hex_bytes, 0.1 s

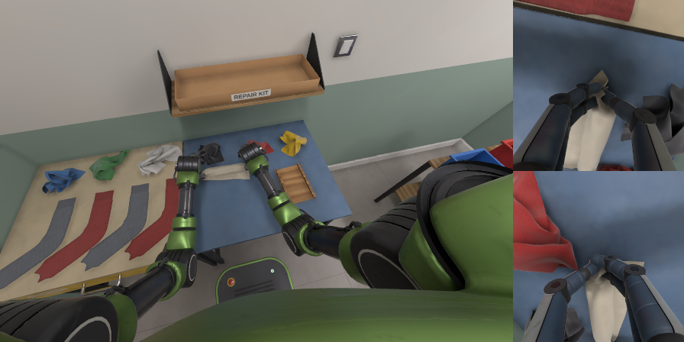R -42 798 527, -2 100 9, 21 10 -97, 0, tips 0 -6 145, 12 -2 144, -12 6 148. L -279 800 471, -2 100 9, -29 -9 95, 0, tips 0 10 145, 12 -4 147, -12 -5 146. Base. Camera 1604, 0 85 52, 100 0 0

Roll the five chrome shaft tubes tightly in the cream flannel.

80580D7FE86E8077FFFFF8008008008008008008008008008017F47FD7927F8800FFF800800800800800800800800800800800800
